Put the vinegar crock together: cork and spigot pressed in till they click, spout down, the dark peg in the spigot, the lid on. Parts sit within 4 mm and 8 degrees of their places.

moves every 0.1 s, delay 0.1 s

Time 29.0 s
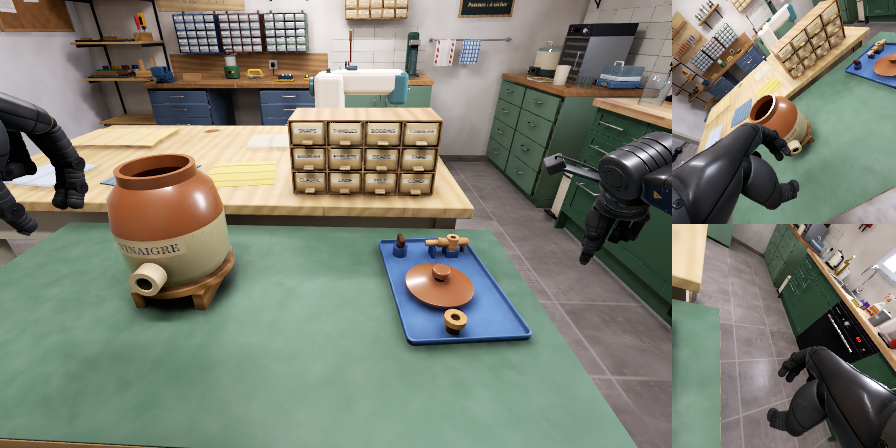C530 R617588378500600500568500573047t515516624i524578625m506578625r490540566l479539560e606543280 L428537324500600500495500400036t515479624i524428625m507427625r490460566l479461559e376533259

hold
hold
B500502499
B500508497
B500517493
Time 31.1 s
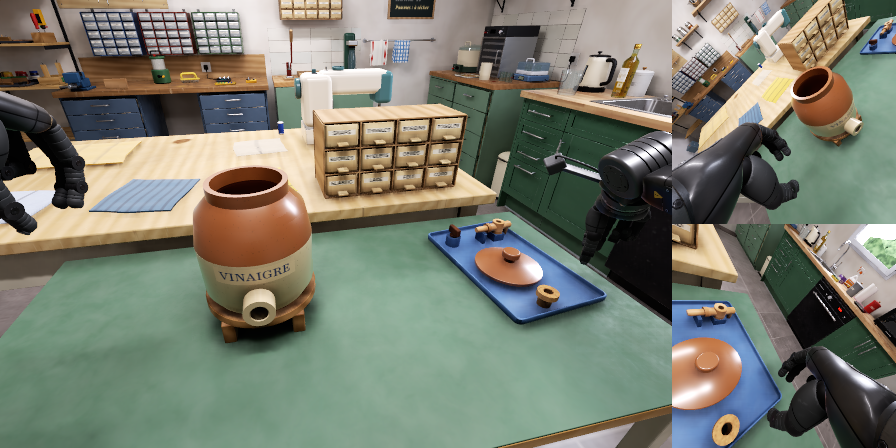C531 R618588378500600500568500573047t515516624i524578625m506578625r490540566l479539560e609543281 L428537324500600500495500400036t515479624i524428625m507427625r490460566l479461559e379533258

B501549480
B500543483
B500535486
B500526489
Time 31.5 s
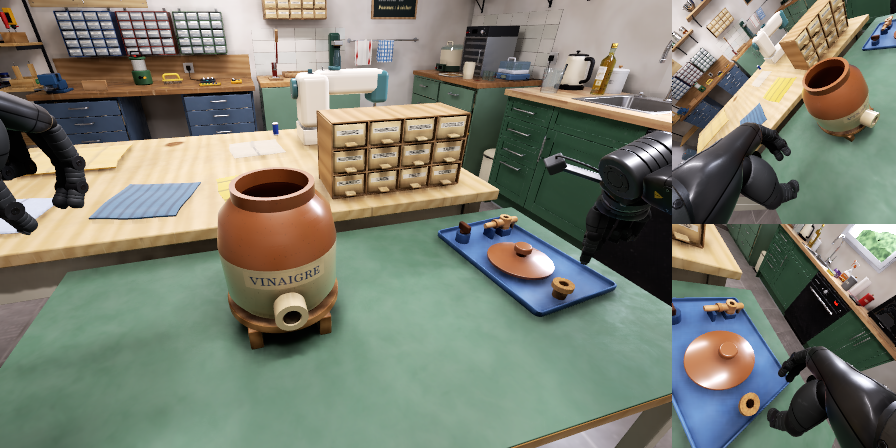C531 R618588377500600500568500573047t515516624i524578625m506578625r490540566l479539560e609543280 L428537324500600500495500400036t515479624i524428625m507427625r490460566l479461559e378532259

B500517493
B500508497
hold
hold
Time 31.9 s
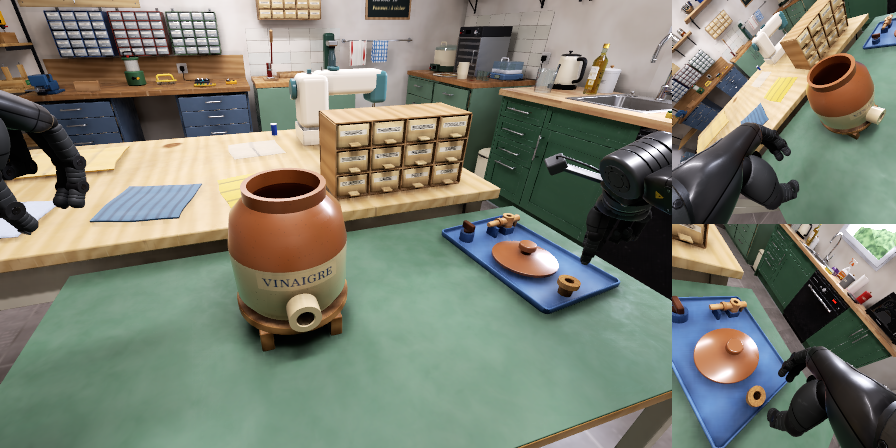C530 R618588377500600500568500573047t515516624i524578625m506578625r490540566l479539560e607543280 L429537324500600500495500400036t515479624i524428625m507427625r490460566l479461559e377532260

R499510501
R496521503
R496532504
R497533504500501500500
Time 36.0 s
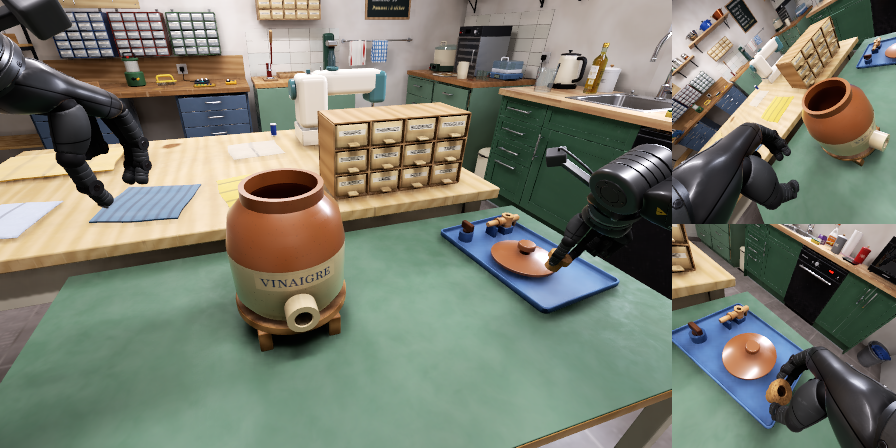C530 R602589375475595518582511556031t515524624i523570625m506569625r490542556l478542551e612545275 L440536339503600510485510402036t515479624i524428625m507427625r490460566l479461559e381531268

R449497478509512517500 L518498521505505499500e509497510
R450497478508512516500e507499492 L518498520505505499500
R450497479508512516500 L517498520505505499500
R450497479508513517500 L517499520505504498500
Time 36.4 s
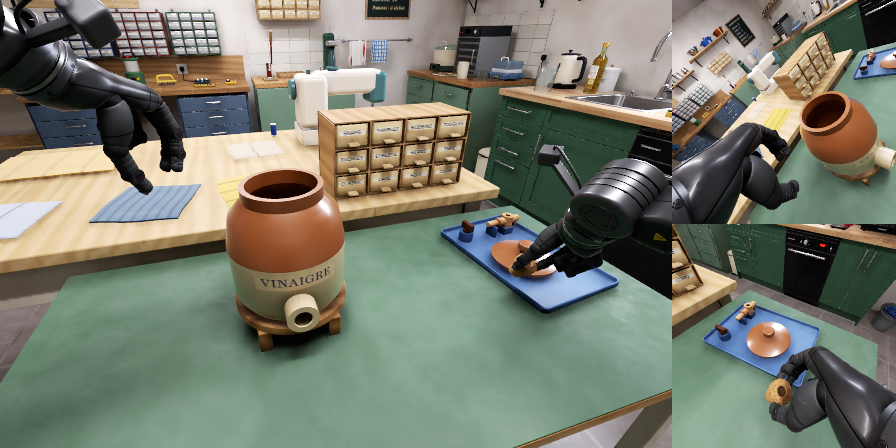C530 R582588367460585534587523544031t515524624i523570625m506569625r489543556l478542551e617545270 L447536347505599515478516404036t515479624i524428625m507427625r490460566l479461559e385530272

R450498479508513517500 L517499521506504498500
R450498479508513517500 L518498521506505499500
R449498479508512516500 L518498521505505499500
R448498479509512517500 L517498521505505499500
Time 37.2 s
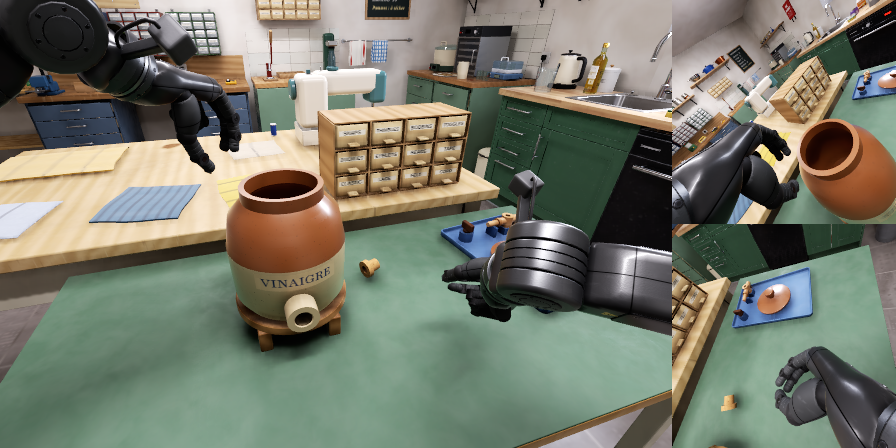C530 R543586354447553566582552524002t517542620i523559623m506558622r490543556l478542551e614547274 L460535364510596526468528410036t515479624i524428625m507427625r490460566l479461559e394531282

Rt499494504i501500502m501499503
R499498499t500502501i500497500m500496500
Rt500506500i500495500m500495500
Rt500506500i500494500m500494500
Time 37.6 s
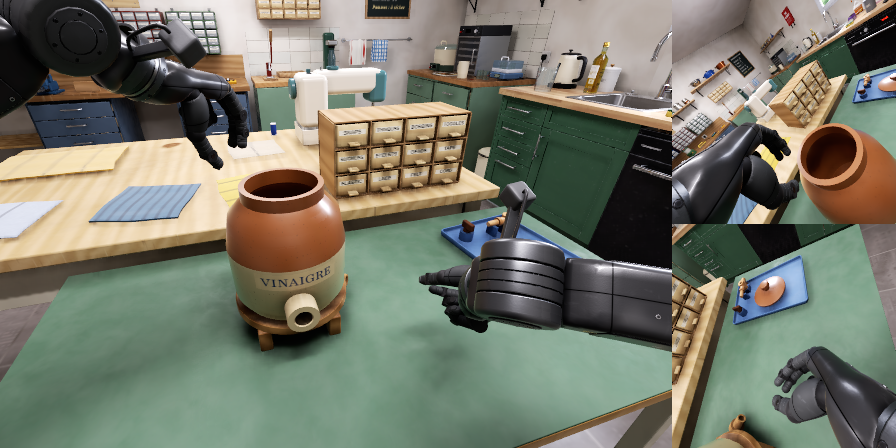C531 R538585351447548570580556522008t515535625i524560625m507558625r490540566l479539560e611548277 L462535366511595528466530411036t515479624i524428625m507427625r490460566l479461559e395531283

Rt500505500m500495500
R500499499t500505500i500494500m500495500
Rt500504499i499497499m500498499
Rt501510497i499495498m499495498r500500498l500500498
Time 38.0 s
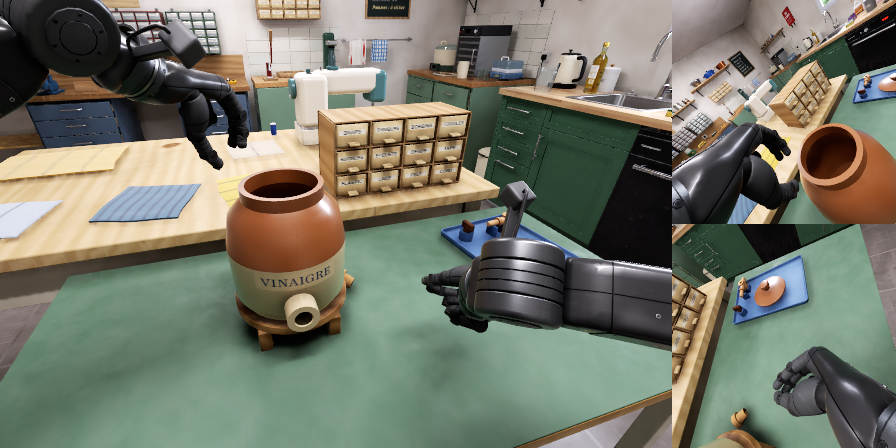C531 R538585352447548570580556522000t515541625i524553626m507552626r490540566l479539560e611548277 L462535366511595528466530411036t515479624i524428625m507427625r490460566l479461559e395532283

Rt501517494i498492497m499492496r500500497l501500497
Rt501512495i499494498m499494497r500500498l501500498
R499500502501498499500t501505497i499499499m500499498
R497503506502494497500t500490500i501511501m500511500r500500501l500500501
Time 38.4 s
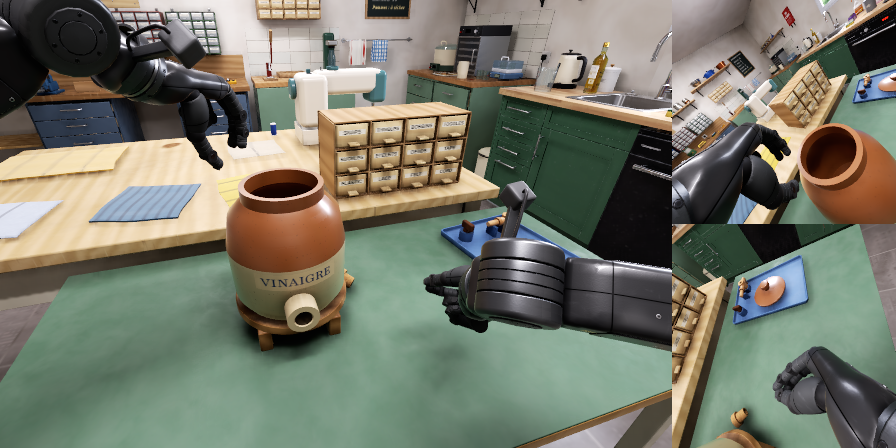C531 R538585352447548570580556522000t515544624i524552625m506551625r491540563l479539557e611548277 L462535366511595528466530411036t515479624i524428625m507427625r490460566l479461559e395532283

R494506512503490495500t500479501i502517501m500516501r500500502l500500502
R492508517504487493500t499477501i501518500m500520501
R491510519504485492500i499513500m500514501r499500502
R490510521505483491500m500508500
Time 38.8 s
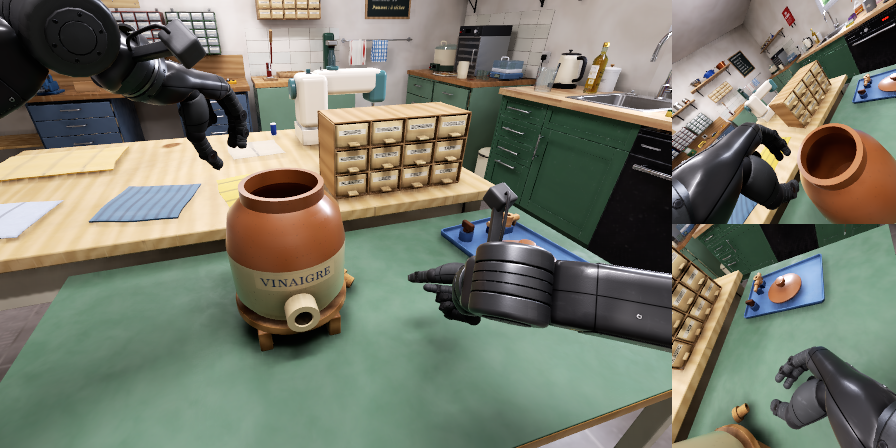C531 R535588357442549565580549534029t515525624i525569626m506568625r491540565l479539559e610549278 L462535366511595528466530411036t515479624i524428625m507427625r490460566l479461559e395532283

R489510522505482491500i499503500
R489510522505482491500
R490511522505482491500
R489510522505482491500
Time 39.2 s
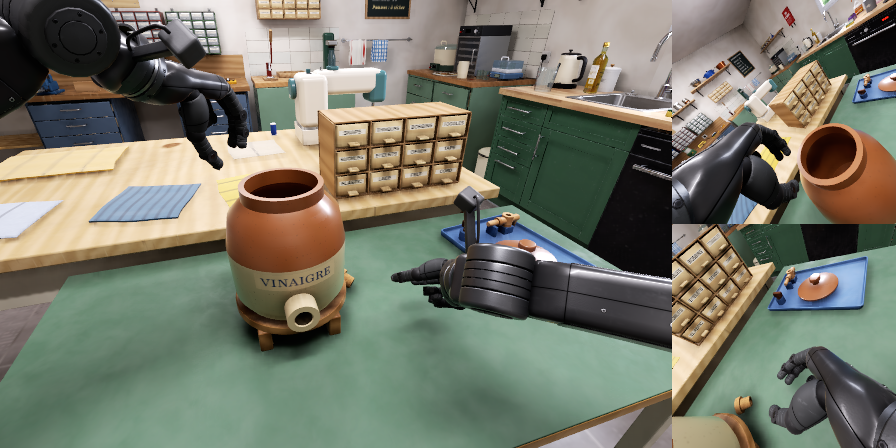C531 R531592365434553553574538555038t515520624i523573625m506573625r490540566l479539559e608551280 L462535366511595528466530411036t515479624i524428625m507427625r490460566l479461559e395532283

R489510522505482491500
R489510522505483491500
R489511522505483491500e485501511
R489511522505482491500e482497512
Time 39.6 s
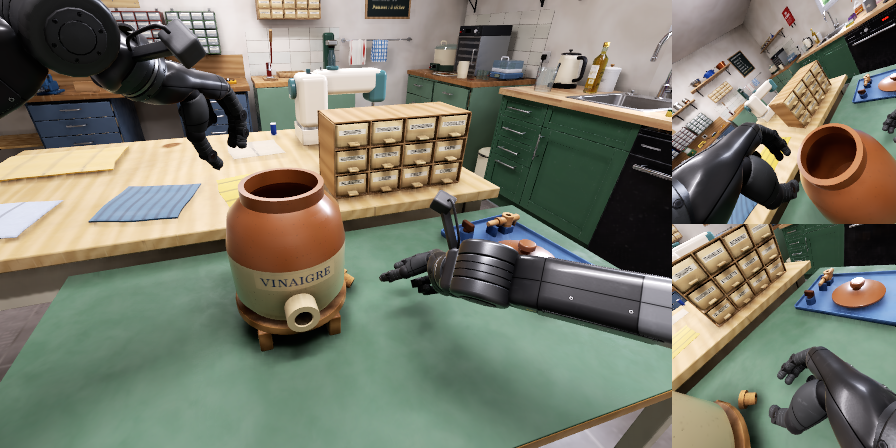C531 R526597373430558540563525573038t515520624i523573625m506573625r490540566l479539559e604553283 L462535366511595528466530411036t515479624i524428625m507427625r490460566l479461559e395531283

R488510523505482491500e481499512
R488509522505482491500e478500513
R489510520505484492500e478501513
R490508519505485493500e478500512
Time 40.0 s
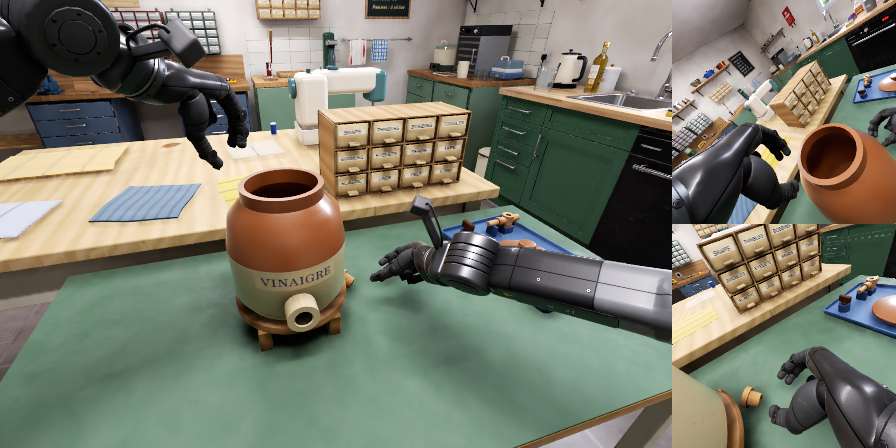C531 R522602381429565527546514588038t515520624i523573625m506573625r490540566l479539559e597553288 L462535366511595528466530411036t515479624i524428625m507427625r490460566l479461559e395532283

R492506515504488494500
R495503511503492495500
R498501505502495497500
R499500501
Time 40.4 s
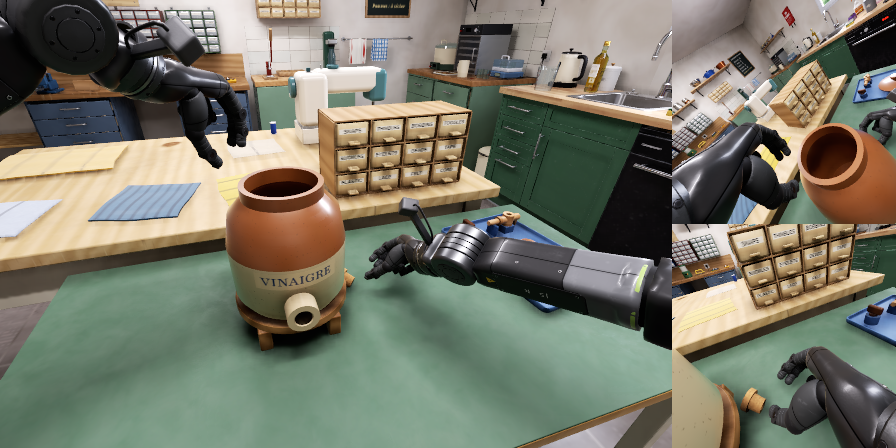C531 R519604386430569520534507594038t515520624i523573625m506573625r490540566l479539559e590552291 L462535365511595528466530411036t515479624i524428625m507427625r490460566l479461559e395531282

hold
hold
R501499499
R497500498500501500500
R489503497
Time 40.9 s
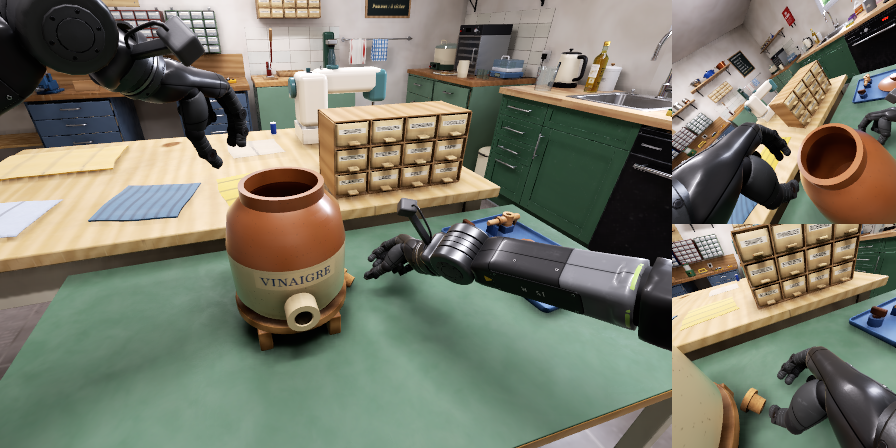C531 R519604387430569519532506594038t515520624i523573625m506573625r490540566l479539559e590552291 L462535365511595528466530411036t515479624i524428625m507427625r490460566l479461559e395531283

R481506496500502500500
R478508497
R481509497
R486509499
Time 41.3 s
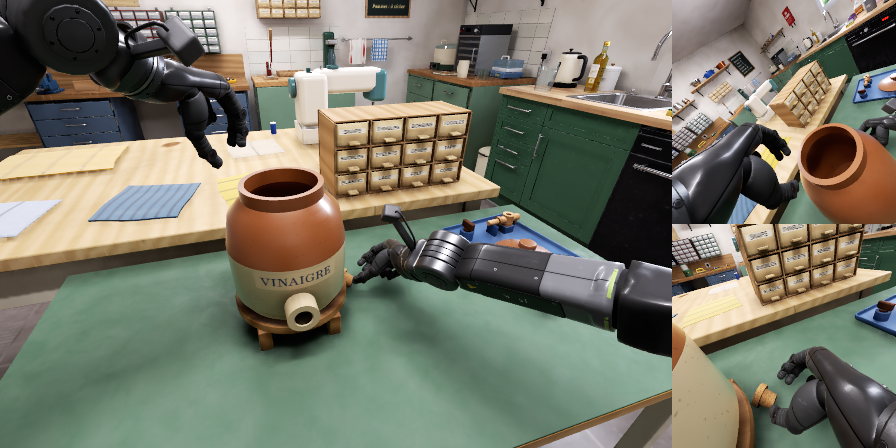C531 R512607386431569520534507594038t515520624i523573625m506573625r490540566l479539559e586554293 L462535365511595528466530411036t515479624i524428625m507427625r490460566l479461559e395531283

R490509500
R492509501
R494507500
R497503500
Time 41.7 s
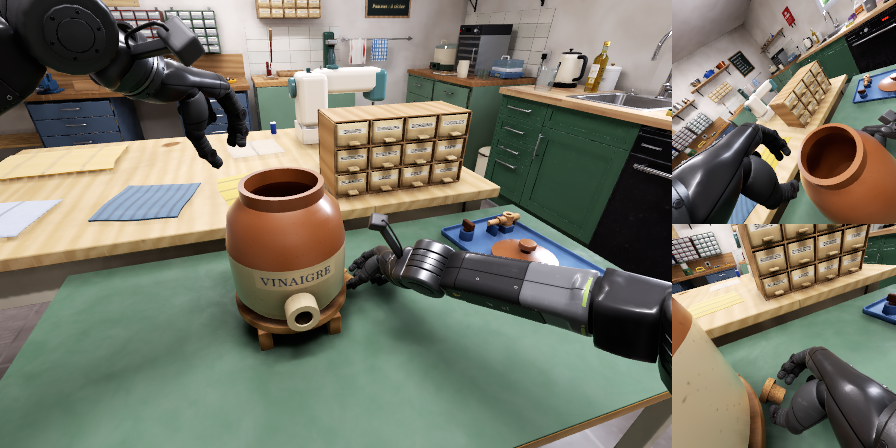C531 R508611387431569520534507594038t515520624i523573625m506573625r490540566l479539559e582556294 L462535365511595528466530411036t515479624i524428625m507427625r490460566l479461559e395531283

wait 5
R501501499
Rm500501500
hold
hold
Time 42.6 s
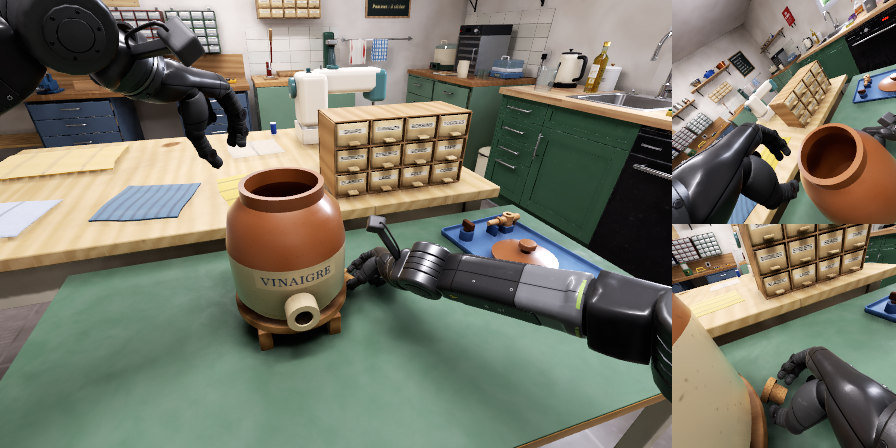C531 R508612387431569521534506594038t515520624i523573625m506573625r490540566l479539559e581557295 L462535365511595528466530411036t515479624i524428625m507427625r490460566l479461559e396531283

Rt500505500i500495500m500496501
R501500498
Ri500495500
Rt500504500i500495500m499494500
Ri500495500m499494499
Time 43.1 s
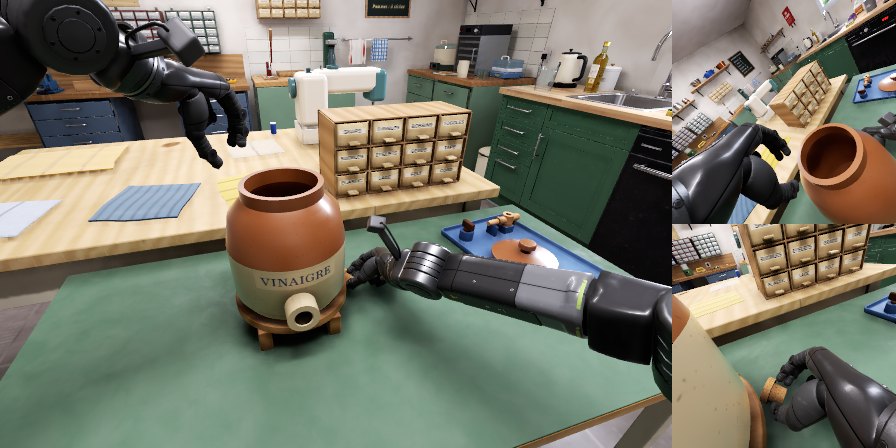C531 R508612387431569521534506594029t515525624i523568625m507570626r490540566l479539559e582557295 L462535365511595528466530411036t515479624i524428625m507427625r490460566l479461559e395531283

Rt500503500i500495500m500494499
Rt500504500i500495500m500494500
Ri500494500
Rt500502500i500498500m499500500
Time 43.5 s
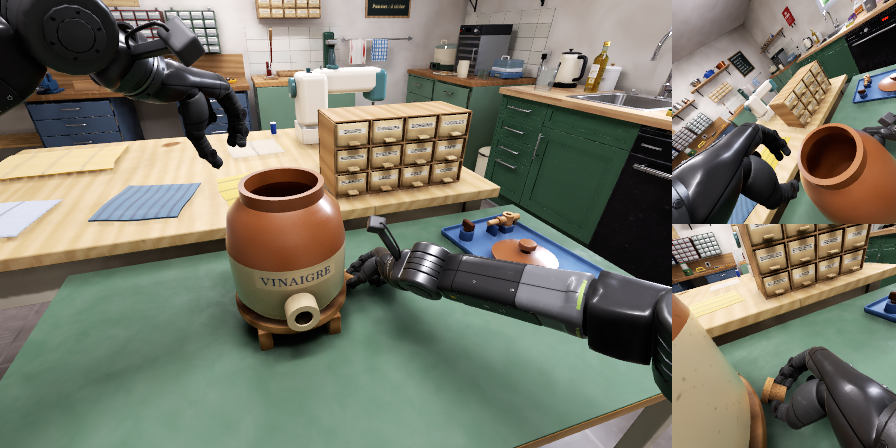C531 R508612387431569521535506594021t515527624i524563626m507564626r490540566l479539559e582557295 L462535365511595528466530411036t515479624i524428625m507427625r490460566l479461559e396531283

Rt501507498i499497498m499498498r500500499l500500499
Rt501512497i499496498m499496498r500500497l500500497
Rt501513497i499494498m500495498l501500497
Ri499492498m500494498r500500497
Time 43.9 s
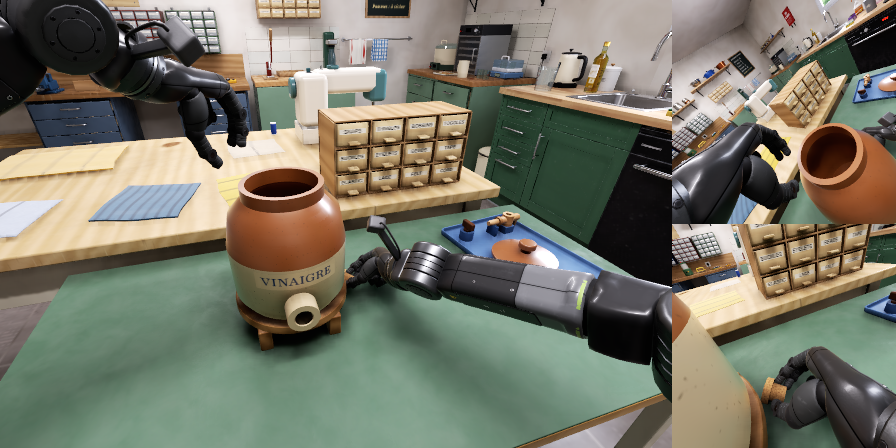C531 R508612387431569521534506594020t515529624i524563626m506564625r490540564l479539558e582557295 L462535365511595528466530411036t515479624i524428625m507427625r490460566l479461559e396531283

Rt501512497i499491498r500500497l501501497
Rm500493498
Rr500500497
R502500500r500501497l500500498
R508499503
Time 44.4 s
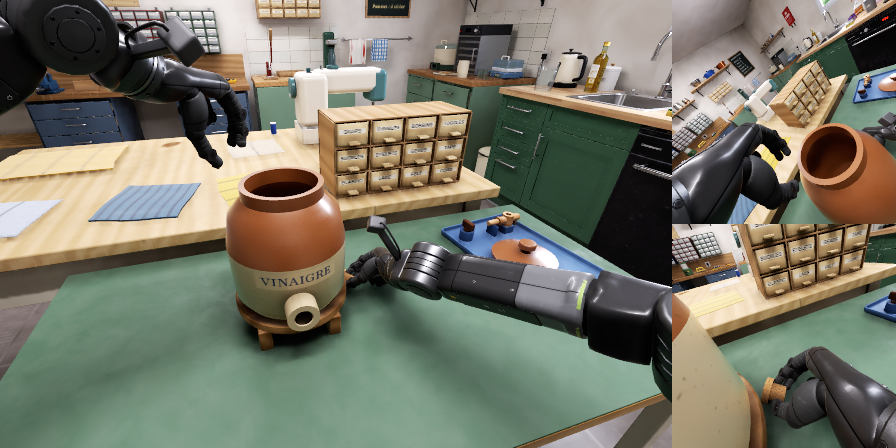C531 R508612387431569521534506594019t515529624i524563626m507564625r490540560l479540554e582557295 L462535365511595528466530411036t515479624i524428625m507427625r490460566l479461559e395531283

R513499506m499494498r500501497l500500498
R518498509
R519496509500499500500
R522493508500497500500t501511497i499493497m500496498r500501499l500501499
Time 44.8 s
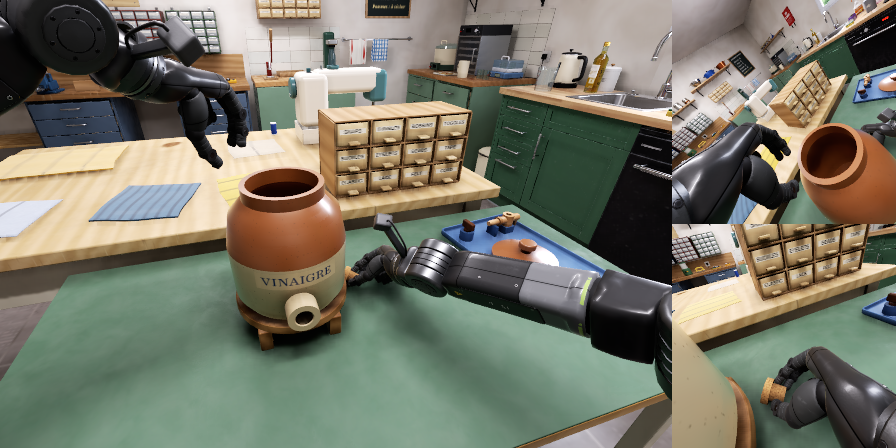C531 R511612389431569521534507594019t515528624i524562626m506563625r490541557l479540552e582557295 L462535365511595528466530411036t515479624i524428625m507427625r490460566l479461559e396531283

R525491499500493500500t501509498i499494498
R526491480500488500500r500502499
R525495460500485500500t502509498m500496499l500501499
R524497447500483500500t502510497
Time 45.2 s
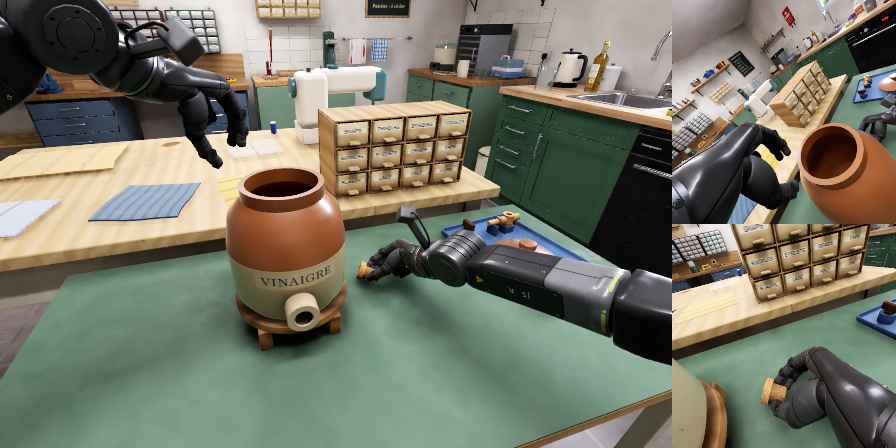C531 R520610389430570515527507596020t514528624i524562626m507563625r490542556l478541551e588558292 L462535365511595528466530411036t515479624i524428625m507427625r490460566l479461559e396531282

R523498441500482500500t502511497
R522499439500482501500t502513497i499493498m499495498e547509465
R521499441500483501500i499492498m499494498
R520499444500484500500
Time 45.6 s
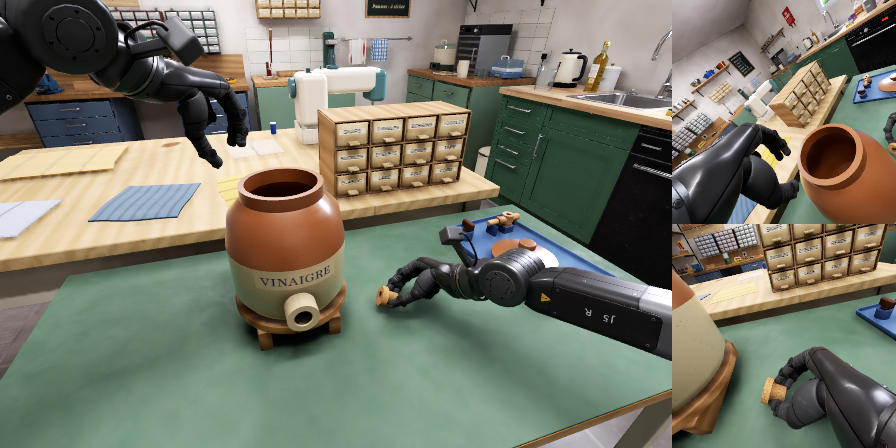C531 R529609368428570499506507600020t515529624i524563626m507564625r490543556l478542551e607560281 L462535365511595528466530411036t515479624i524428625m507427625r490460566l479461559e395531283

R517499452500485500500m500494497
R513500462500488500500i498492497
R508502474499491500500
R504505485
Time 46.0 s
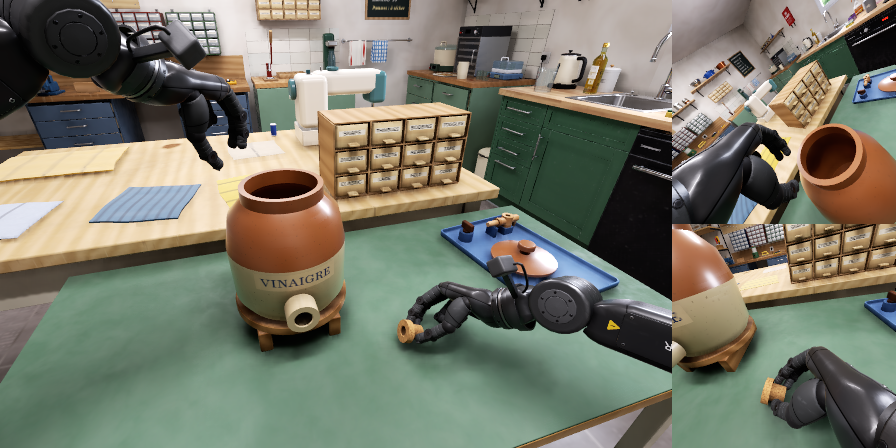C530 R536610350429569487487506599019t515529624i524562626m506563625r490543556l478542551e619564269 L462535366511595528466530411036t515479624i524428625m507427625r490460566l479461559e395532283

R501507493t501509498i499494498m500497499
R500504497
hold
hold
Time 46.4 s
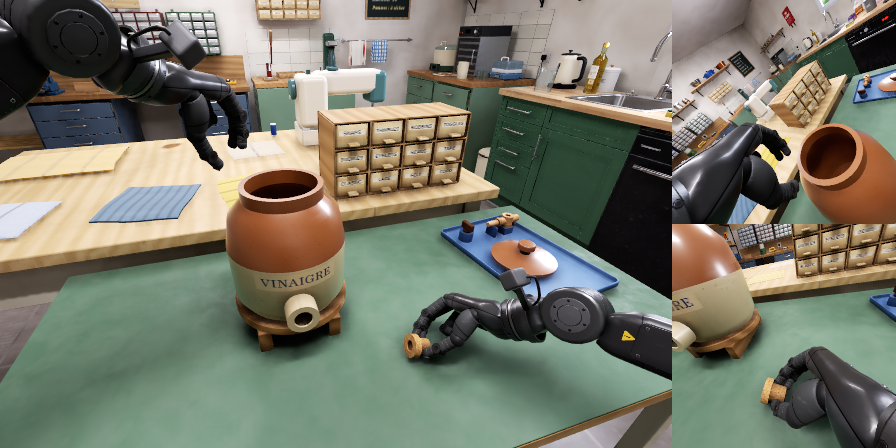C530 R537612346430569483483507598020t515528624i523563626m507563625r490543556l478542551e620565267 L462535366511595528466530411036t515479624i524428625m507427625r490460566l479461559e395532283

Rt501505499i500496499m500498499
Rt500501500i500499500m500499500
R499498499t500499500i500501500m500501500
R499497499t500498500i500502500m500502500
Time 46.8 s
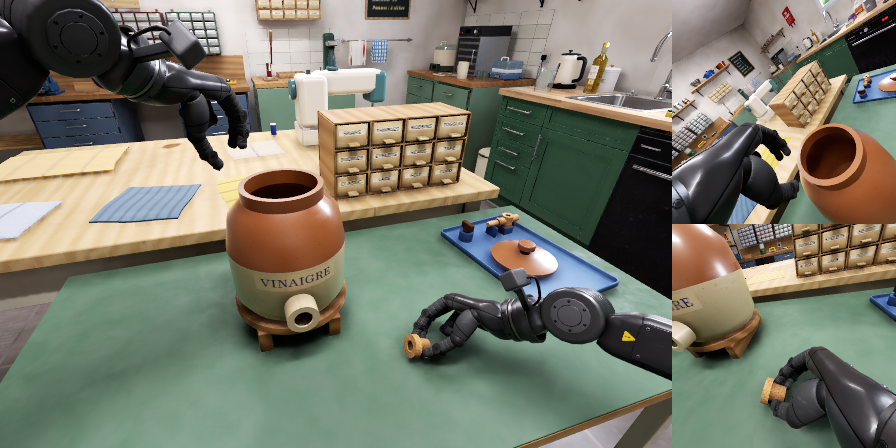C530 R537612346430569483483507598021t515528625i524563626m507564625r490543556l478542551e620566267 L462535366511595528466530411036t515479624i524428625m507427625r490460566l479461559e395532283

Rt500498500i500503500m500502500
R500496499t500497500i500503500m500503500
R502489500t500494500i500508500m500507500r500499502l500499502
R504481500t500491500i500511500m500510500r500499504l500499503
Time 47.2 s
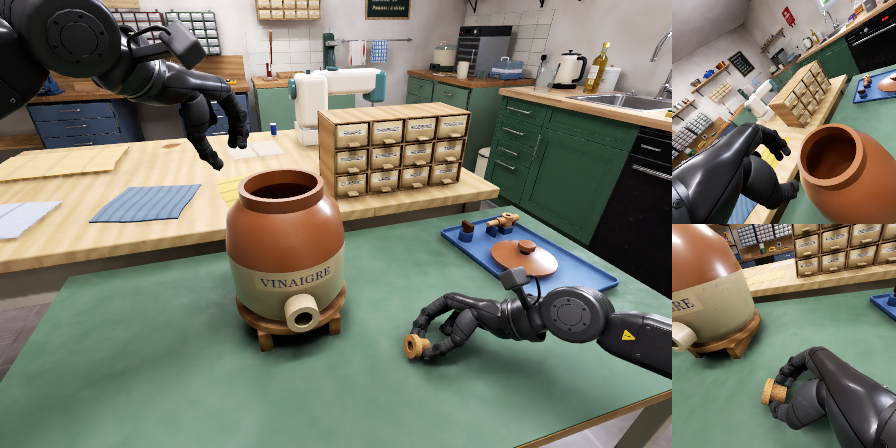C530 R537612346430569483483507598026t515525625i524566626m507566625r490543556l478542551e620565267 L462535366511595528466530411036t515479624i524428625m507427625r490460566l479461559e395532283

R504477500501500497500t500493500r500497505l501498506
R501478499502499493500r500499506l500499504
R498483499503499487500
R496489498504499482500r500500504l500500502e492472510
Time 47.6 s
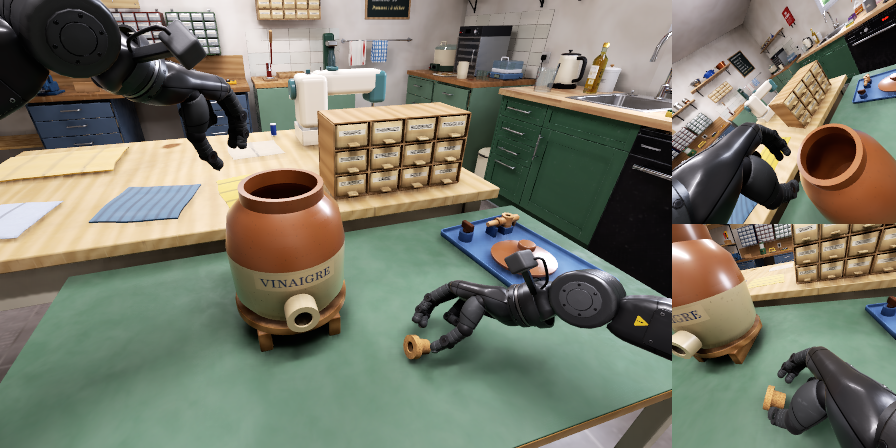C530 R538605346433572484483507598044t515517625i524576626m507576625r490540561l478540556e621561266 L462535366511595528466530411036t515479624i524428625m507427625r490460566l479461559e395532283

R495491498505499479500
R495492499506499478500r500500502
R495492499506498478500l501500502
R495493498505498478500
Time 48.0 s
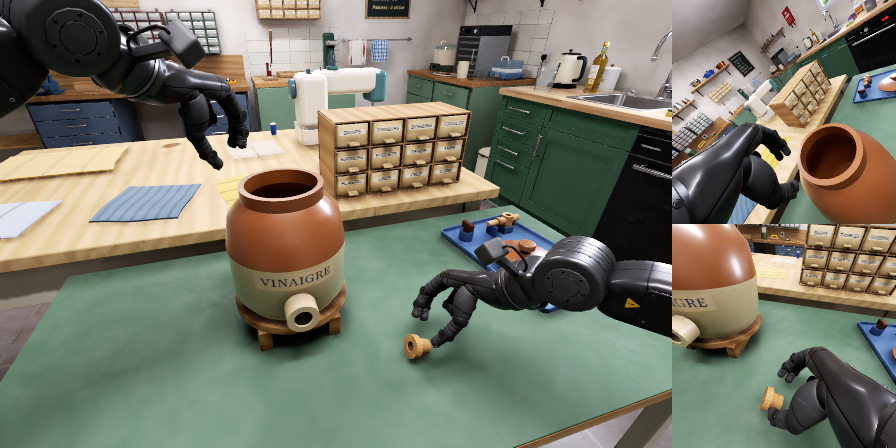C531 R537602346453587488484505599045t515517625i524577626m507576625r490540565l478540558e618551270 L462535366511595528466530411036t515479624i524428625m507427625r490460566l479461559e395532283

R495493498505499479500
R495493497505499478500l500499501
R494493497505499478500
R494493497505498478500
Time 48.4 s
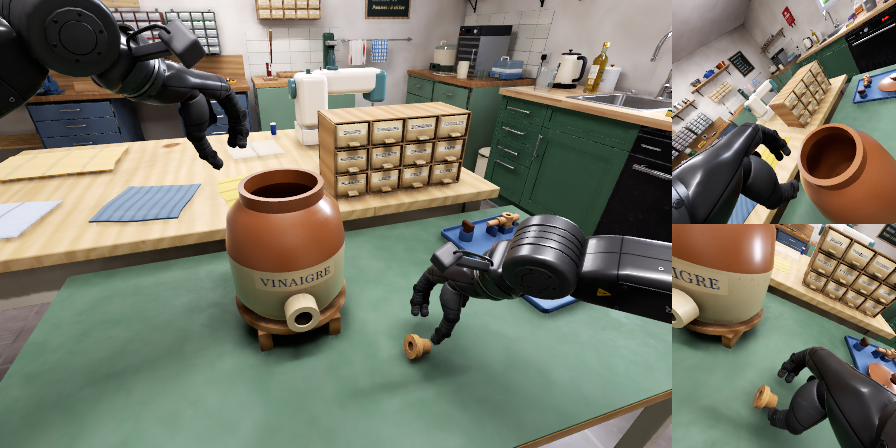C531 R537600346479598493483503598045t515517625i524577626m507576625r490541566l479540559e612543274 L462535366511595528466530411036t515479624i524428625m507427625r490460566l479461559e395531283

R494494498505498478500e474479515
R494494498505498478500e472477514
R494495498505499478500
R494495497505499479500
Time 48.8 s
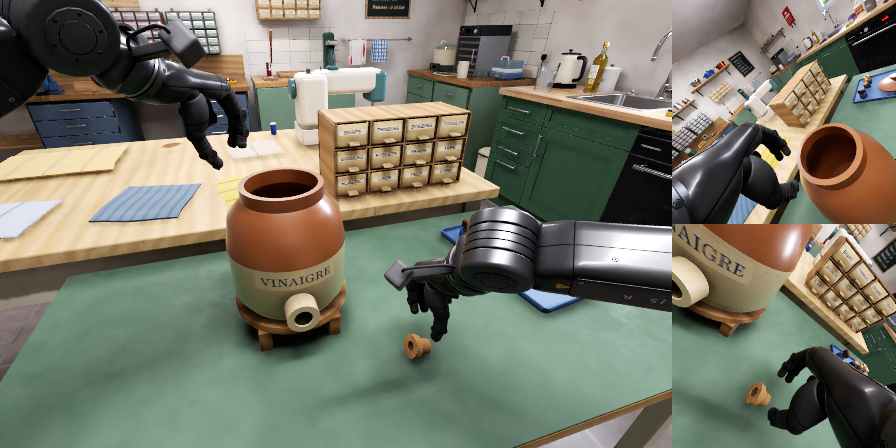C531 R536598345508600499482502598045t515517625i524577626m507576625r490541566l479539560e603535280 L462535366511595528466530411036t515479624i524428625m507427625r490460566l479461559e395531283

R494496497505499479500
R495496497505498479500
R494496497505498478500
R495496497505498478500
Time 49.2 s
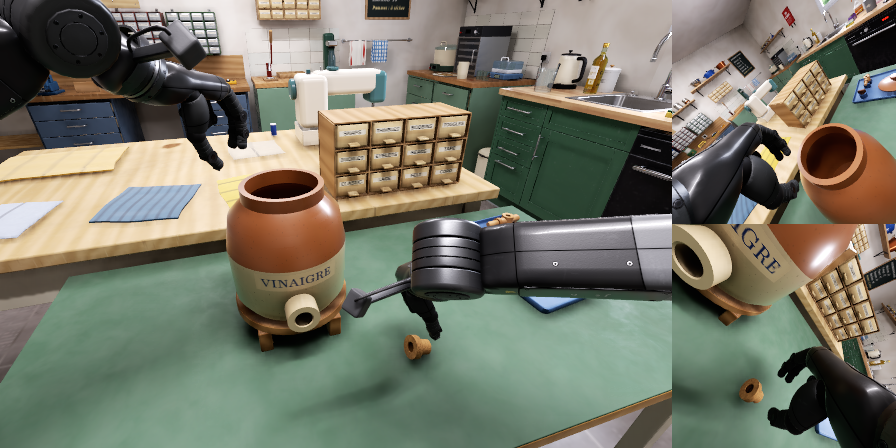C530 R535597345535594506480501598045t515517625i524577626m507576625r490541566l479539560e592529285 L462535366511595528466530411036t515479624i524428625m507427625r490460566l479461559e395532283

R495496498505499481500
R497497498504499484500
R498497498503500488500
R499498498502500492500
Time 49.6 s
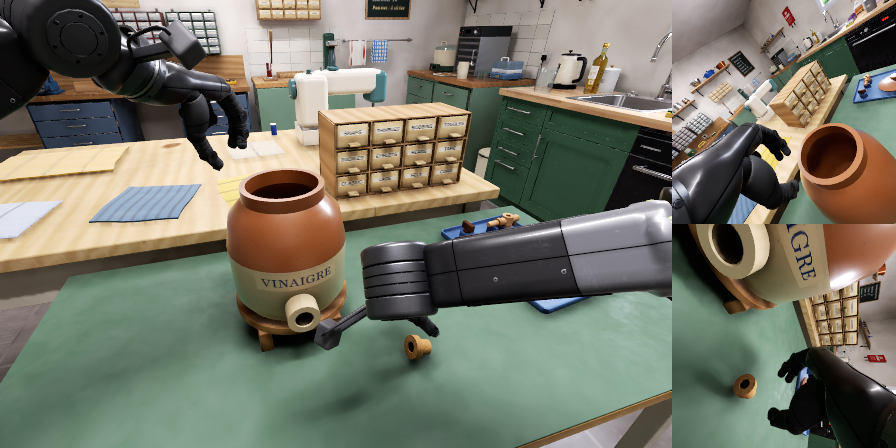C530 R534595345557581512479500598045t515517625i524577626m507576625r490541566l479539560e580525288 L462536366511595528466530411036t515479624i524428625m507427625r490460566l479461559e396532283

R500498499501500494500
R500499499501499495500
hold
hold
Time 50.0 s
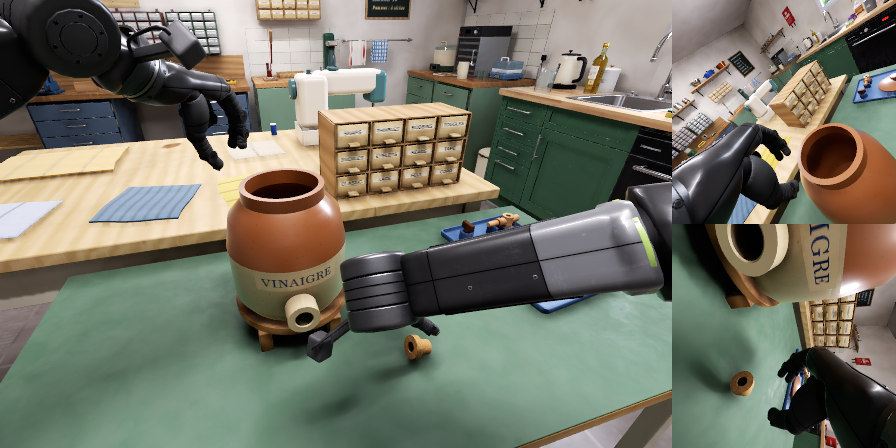C530 R533595345565575514478501598045t515517625i524577626m507576625r490541566l479539560e576524289 L462535366511595528466530411036t515479624i524428625m507427625r490460566l479461559e396532283

hold
R499509497500499500500
R496518496500498500500
R494527495500496500500
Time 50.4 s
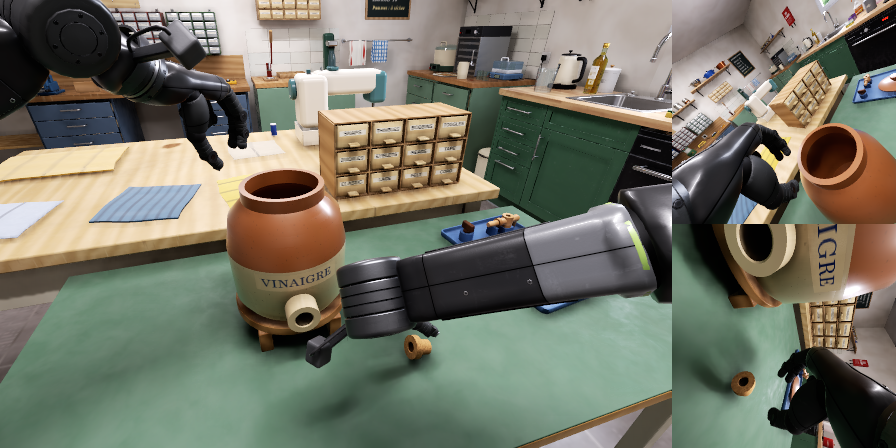C530 R533597344565574515477501597045t515517625i524577626m507576625r490541566l479539560e575524289 L462535366511595528466530411036t515479624i524428625m507427625r490460566l479461559e396532283

R494527496501496500500e498520509 Le501500501
R496525496e502524509
R498519497500498501500e502521507
R500516499e500515505
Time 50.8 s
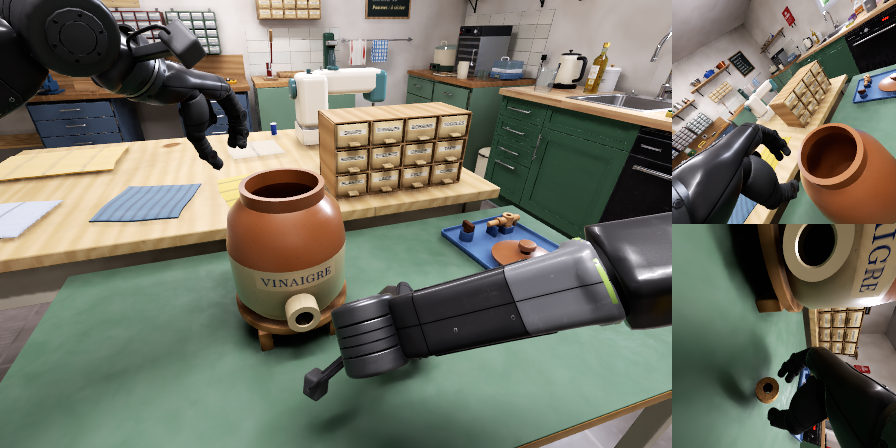C531 R531606343565574518473500596045t515517625i524577626m507576625r490541566l479539560e574531292 L462535366511595528466530411036t515479624i524428625m507427625r490460566l479461559e396531283

R500513499e497511504
R500509499
hold
R501499499
